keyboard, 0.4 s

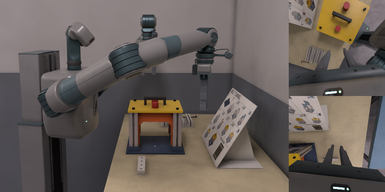R 223 302 1302, 0 100 1, -21 1 -98, 24. L 21 241 1812, 0 100 -1, -87 0 -49, 55. Base. Camera 580, 0 20 98, 100 0 0

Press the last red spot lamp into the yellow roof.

L> r1 w1
